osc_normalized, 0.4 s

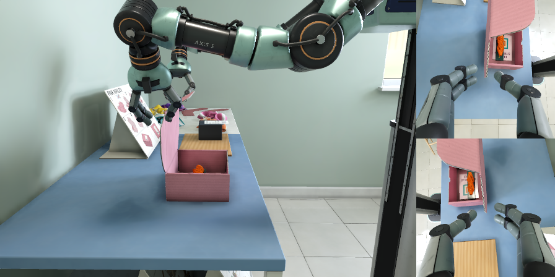R 622 -178 249, -3 54 -84, 100 -1 -4, 30, tips 0 -24 145, 12 23 147, -12 23 146. L 615 181 245, -1 -54 -84, -100 -3 3, 30, tips 0 24 146, 12 -23 146, -12 -23 146. Base. Camera 460 899 373, 5 -97 -24, -100 -5 0

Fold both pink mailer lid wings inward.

[-0.023, 0.129, -0.198, 0.005, -0.045, -0.010, 0.52, 0.000, 0.000, 0.000, 0.000, 0.000, 0.000, 0.000, 0.000, 0.000, -0.007, -0.115, -0.180, 0.001, -0.045, -0.001, 0.52, 0.000, 0.000, 0.000, 0.000, 0.000, 0.000, 0.000, 0.000, 0.000, 0.000, 0.000, 0.000]
